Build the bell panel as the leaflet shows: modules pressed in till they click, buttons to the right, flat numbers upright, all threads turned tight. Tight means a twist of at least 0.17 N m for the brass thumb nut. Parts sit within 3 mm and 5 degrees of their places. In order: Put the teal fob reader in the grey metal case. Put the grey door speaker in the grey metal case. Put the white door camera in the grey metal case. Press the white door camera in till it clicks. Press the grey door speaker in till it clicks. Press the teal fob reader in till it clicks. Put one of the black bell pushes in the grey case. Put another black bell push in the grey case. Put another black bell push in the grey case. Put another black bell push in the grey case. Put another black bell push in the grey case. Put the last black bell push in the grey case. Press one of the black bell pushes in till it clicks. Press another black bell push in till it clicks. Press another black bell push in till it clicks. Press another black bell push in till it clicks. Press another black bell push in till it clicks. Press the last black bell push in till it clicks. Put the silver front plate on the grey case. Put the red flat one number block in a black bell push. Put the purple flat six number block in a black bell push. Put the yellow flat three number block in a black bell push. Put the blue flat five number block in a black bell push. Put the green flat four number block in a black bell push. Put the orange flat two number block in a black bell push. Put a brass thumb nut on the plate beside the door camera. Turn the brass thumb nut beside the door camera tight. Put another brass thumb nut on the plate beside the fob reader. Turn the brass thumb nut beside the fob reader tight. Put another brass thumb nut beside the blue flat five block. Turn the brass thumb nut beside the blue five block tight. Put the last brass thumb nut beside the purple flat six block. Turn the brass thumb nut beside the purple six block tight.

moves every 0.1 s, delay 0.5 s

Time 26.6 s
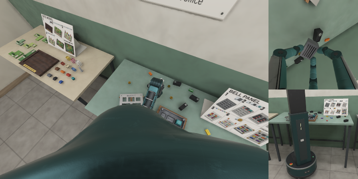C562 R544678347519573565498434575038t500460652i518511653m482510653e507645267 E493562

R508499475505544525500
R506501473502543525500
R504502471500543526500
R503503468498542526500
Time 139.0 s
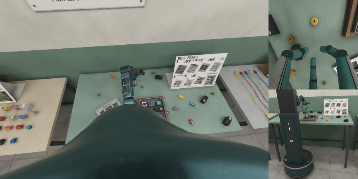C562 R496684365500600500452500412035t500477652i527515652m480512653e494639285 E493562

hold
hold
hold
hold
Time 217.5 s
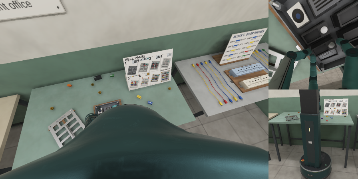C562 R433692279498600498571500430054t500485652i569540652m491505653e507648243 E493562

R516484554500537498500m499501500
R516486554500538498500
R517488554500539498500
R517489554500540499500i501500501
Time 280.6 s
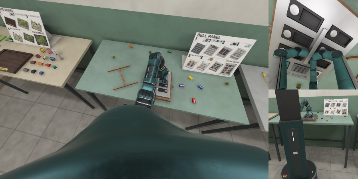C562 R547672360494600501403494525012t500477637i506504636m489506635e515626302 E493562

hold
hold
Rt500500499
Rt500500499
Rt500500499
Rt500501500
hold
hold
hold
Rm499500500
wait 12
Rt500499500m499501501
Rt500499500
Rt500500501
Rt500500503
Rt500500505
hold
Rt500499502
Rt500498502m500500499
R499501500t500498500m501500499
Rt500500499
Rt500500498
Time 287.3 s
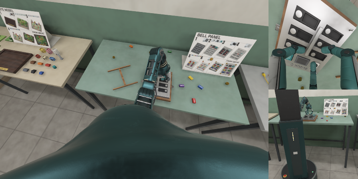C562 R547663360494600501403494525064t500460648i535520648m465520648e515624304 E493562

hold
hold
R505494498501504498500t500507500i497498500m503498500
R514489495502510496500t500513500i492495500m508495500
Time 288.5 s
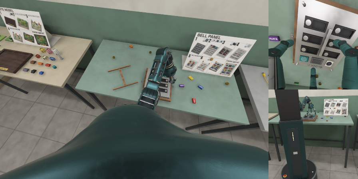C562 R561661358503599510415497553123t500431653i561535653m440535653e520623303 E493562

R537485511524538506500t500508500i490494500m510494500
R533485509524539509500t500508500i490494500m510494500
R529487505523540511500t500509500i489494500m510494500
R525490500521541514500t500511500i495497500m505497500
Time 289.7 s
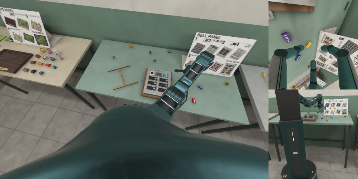C562 R605651363540577549561437548055t500462653i530517653m470517653e547611298 E493562

R499513457493537524500
R502509455492537523500
R506504454491538520500t500499500
R511501455492540518500
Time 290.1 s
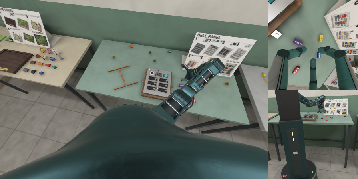C562 R606656352534589532594465497034t500471651i520512650m479512650e553610293 E493562

R517505465494541512500
R521513476497539506500
R515518488499526502500
R506519496500513500500
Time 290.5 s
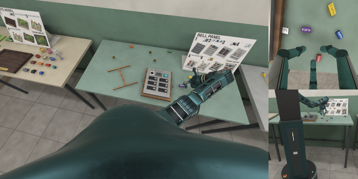C562 R606661334513599510586494449049t500467653i528516652m472516652e557611285 E493562

R501513499
hold
R500500500500500499500
hold
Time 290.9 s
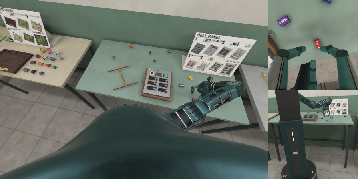C562 R613665321499600500546501411049t500467653i528516652m472516652e561612278 E493562

hold
hold
Rt500516500i504502500m509495501
hold
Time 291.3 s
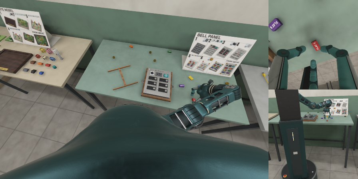C562 R613669320499600500540500408049t500467653i528516652m472516652e561613276 E493562

Rt500514500m510494501
Rm509495499
hold
hold
hold
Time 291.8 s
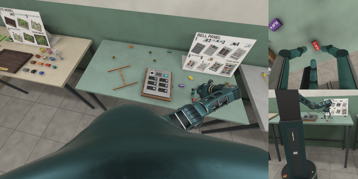C562 R613669320500600500540500408042t500475653i530517653m475514653e561614276 E493562

hold
hold
R500507501
R500514502500501500500
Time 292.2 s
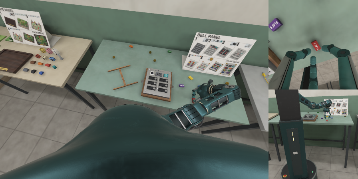C562 R613669320500600500540500408030t500484653i532518653m485509653e561614276 E493562

R500518502
R500518501
R501514500
R502510499
R502505499
hold
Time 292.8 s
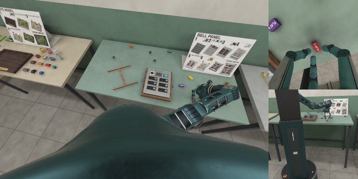C562 R613672320500600500540500408030t500484653i532519653m486508653e561614276 E493562

hold
hold
hold
Ri488493500
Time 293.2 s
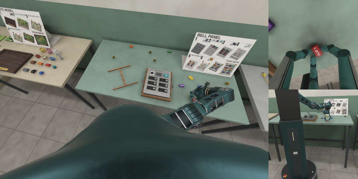C562 R614678320500600500539500408030t500484653i532519653m486508653e561613276 E493562

hold
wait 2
Rt500500499i493496498m501499500
R500500500i491495497m502499500
Ri489494497
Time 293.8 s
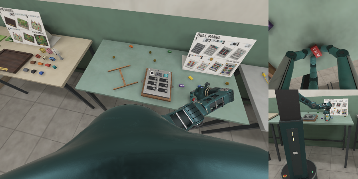C562 R614678320500600500539500408026t500484653i527516653m486508653e562612276 E493562

Rt500501499i487493495m503498499
Ri486492494
Rt500502500i486492493m504498498
hold
hold
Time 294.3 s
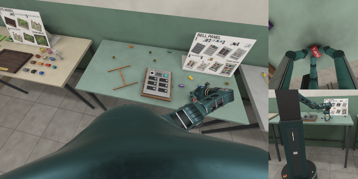C562 R614678320500600500539500408023t500484652i522513653m486508653e562612276 E493562

R500489500
R500476501500499501500
R497462502499492500500
R492456506499483499500
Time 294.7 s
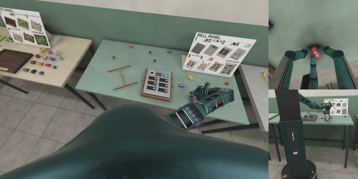C562 R614678320500600500539500408022t500483652i521512653m486508653e562612276 E493562

R484468516500469497500
R479486527501458495500
R481500536501454490500
R489504540503455485500
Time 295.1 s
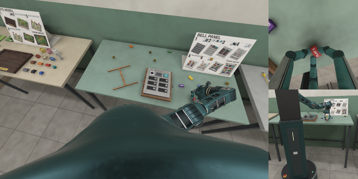C562 R614674320499600500540500408022t500483653i521512653m486508653e562612276 E493562

R495503540505456483500
R498500538505457482500
R498499535504456481500
R496499531503455482500
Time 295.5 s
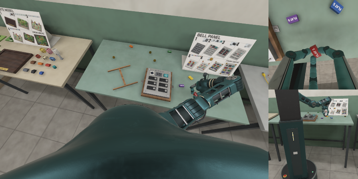C562 R609661327504600501573498431022t500483653i521512653m486508653e562609282 E493562

R493498528501453483500
R490498525499453484500
R486499521496453485500
R482500518494453487500
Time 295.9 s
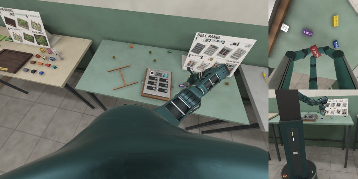C562 R606662343523596515597479487022t500483653i521512653m486508653e558605292 E493562

R478499514492453489500
R475499511491453490500
R472500507489453491500
R469500504486453492500
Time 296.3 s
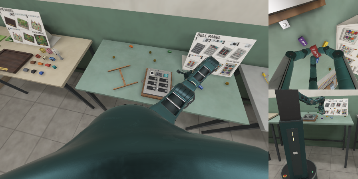C562 R604662355530589535577456546022t500483653i521512653m486508653e553605298 E493562

R465500501484454493500
R462500499483455494500
R457500497482457495500
R452500496482458496500
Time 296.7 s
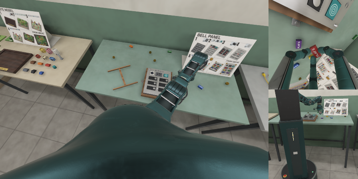C562 R595661362518589542522454586022t500483653i521512653m486508653e546607303 E493562

R447497498484460497500
R445494502486461497500
R446492508490460497500
R449493513494458498500
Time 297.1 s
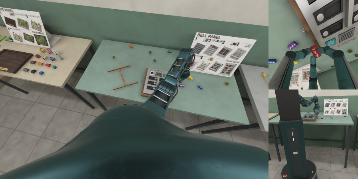C562 R581662362503596529458475587022t500483653i521512653m486508653e537611306 E493562

R455498517498457499500
R463504518500459500500
R475510514500465500500
R486512509500472500500
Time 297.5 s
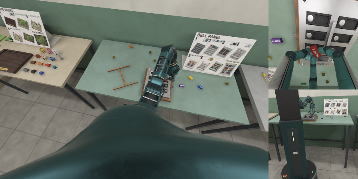C562 R560660361498600506415495553022t500483653i521512653m486508653e522618308 E493562

R494509504501484500500
hold
hold
hold
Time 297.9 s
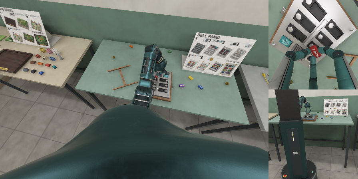C562 R541659367500600500400500495022t500483653i521512653m486508653e511623306 E493562

R501500500500500500500
hold
hold
hold
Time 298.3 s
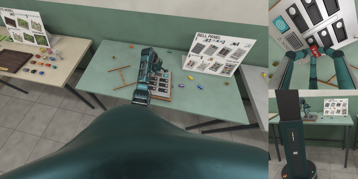C562 R537663370500600500405500469022t500483653i521512653m486508653e509626303 E493562

R500505500
R500509500501499499500
R500511500
R500509500
R500507500
R500506500
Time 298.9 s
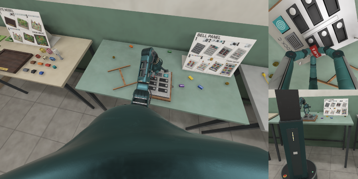C562 R537663370500600500405500469022t500483653i521512653m486508653e509626303 E493562

hold
Rt500501500i499499500m501500500
Rt500501499i498499499m501499499
Rt500502499i497498499
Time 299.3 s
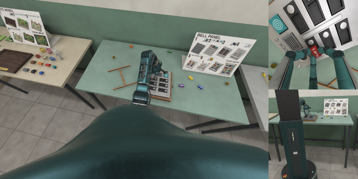C562 R538667370501600501405501468022t500483653i521512653m486508653e509628302 E493562

Ri495497498m502499498
Rt500502499i493496499m503498499
Rt500503499i492495499m504498499
hold
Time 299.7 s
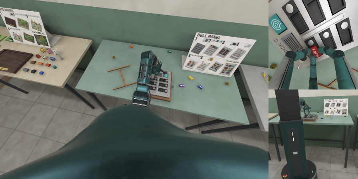C562 R538668370501600501405501469022t500483653i522513653m486508653e509628302 E493562

Rt500497500i508505500m498501500
Rt500496500i510506499
Rt500495500i508505498m497502499
Rt500499500i506503499m496502500
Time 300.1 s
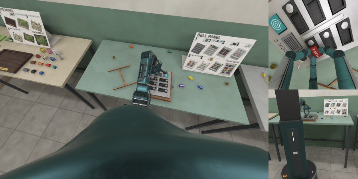C562 R538668370501600501405501469022t500484652i522513653m486508652e509628302 E493562

Rt500501500i500500501m495503500
Rt500502500i498499501m496502502
Rt500502500m498501503
Ri498499500m501499503
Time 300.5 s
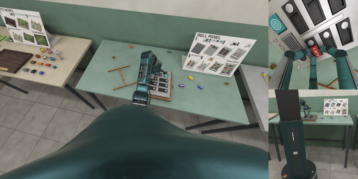C562 R538668370501600501405501469029t500481652i529517653m485508652e509628301 E493562

Rm503498502
Rm504498501
Rm504498500
Rm504498498
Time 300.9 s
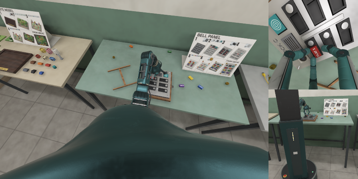C562 R538668370501600501405501469033t500481652i530517653m482510652e509628301 E493562

Rm503498497
Rm500500497
R500500500m497502497
R500496500m495503498
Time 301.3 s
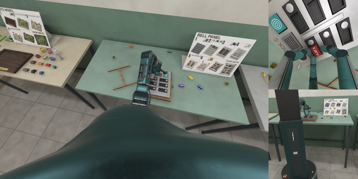C562 R538667370501600502405501468029t500482652i529517653m485509654e509628302 E493562

R501489500m495503500
R505483499m499501502
R517480497500499500500i501501500m501499502
R532481494499498500500
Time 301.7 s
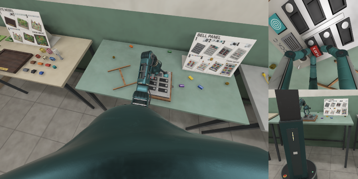C562 R537668370501600501405501469028t500482652i529517653m486508651e509628301 E493562

R545486491499497501500m502499501
R554491489500497501500
R558495488500496500500
R558498487500496500500
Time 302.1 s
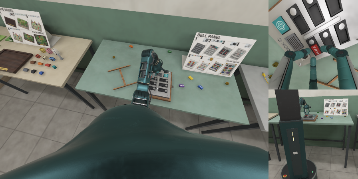C562 R539663370501600501405501468031t500482652i529517653m482510651e509627302 E493562

R558500487500496500500
R558502488500496500500
R557506488500496500500
R555509488500496500500
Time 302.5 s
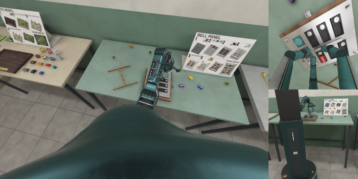C562 R558658366500600500406500465030t500482652i530517653m484509653e518625302 E493562

R546515490501497499500
R535520492501498499500
R519522496
R506518499
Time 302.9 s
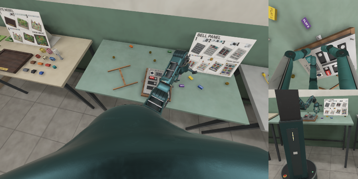C562 R582658361499600499409499459030t500482652i530517653m484509653e531621301 E493562

R499511500
R499504500
hold
hold
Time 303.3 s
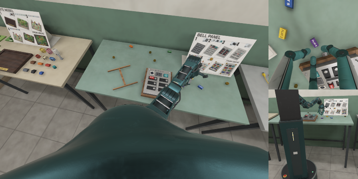C562 R600665357499600500411499455030t500482652i530517653m484509653e541615299 E493562

hold
hold
hold
R500507501500499500500
R500515502
